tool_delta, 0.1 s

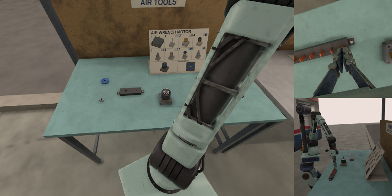R 290 562 435, -1 100 6, -100 0 -7, 2. Camera 624, 0 78 63, 100 0 0

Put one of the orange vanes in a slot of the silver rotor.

R500500494500500500498
